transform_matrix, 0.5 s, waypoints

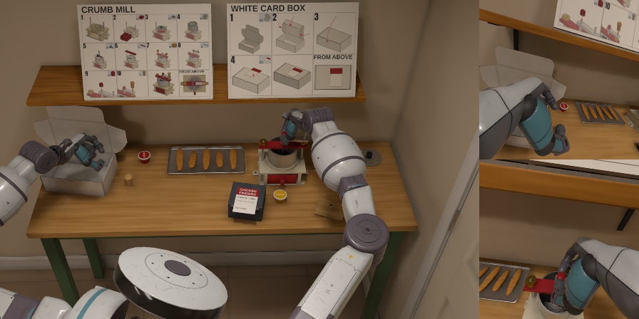R 1031 -21 1029, -3 41 -91, 99 16 4, 6, tips 25 38 133, 28 73 135, 9 56 78. L 703 523 1043, 35 -62 -71, -87 -50 0, 22, tips 24 -29 133, 25 -88 135, 9 -54 93. Base. Camera -400 -335 2303, 69 23 -69, 32 -95 1
right matrix: -0.165 0.986 -0.028 1.031 0.896 0.162 0.414 -0.021 0.413 0.043 -0.910 1.029; gripper: 0.006; thumb: 0.025 0.038 0.133; index: 0.028 0.073 0.135; middle: 0.009 0.056 0.078
left matrix: 0.354 -0.868 0.348 0.703 -0.612 -0.496 -0.615 0.523 0.707 0.005 -0.707 1.043; gripper: 0.022; thumb: 0.024 -0.029 0.133; index: 0.025 -0.088 0.135; middle: 0.009 -0.054 0.093
base: 0.000 0.000 0.000

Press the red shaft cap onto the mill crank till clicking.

right matrix: -0.164 0.986 -0.030 1.030 0.899 0.162 0.407 -0.021 0.406 0.040 -0.913 1.023; gripper: 0.000; thumb: 0.026 0.046 0.130; index: 0.029 0.064 0.131; middle: 0.009 0.055 0.079
